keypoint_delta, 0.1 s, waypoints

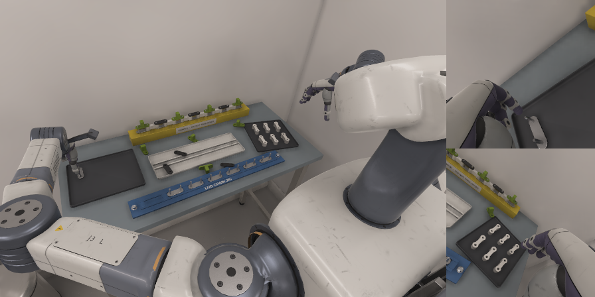R 360 457 747, 0 100 0, -49 0 87, 96, tips 15 -12 123, 21 106 124, 4 106 125, -13 107 122, -28 104 102. L -457 654 600, 0 100 0, 48 0 -88, 33, tips 15 -13 124, 15 -80 126, 6 -43 74, -10 -40 66, -21 -39 60. Base. Camera 712, 5 67 74, 100 -8 0

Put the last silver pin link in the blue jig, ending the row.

R500500500 L496510506502500496499500504t500500500i500500500m500500499r500500500l500500500 B500501500
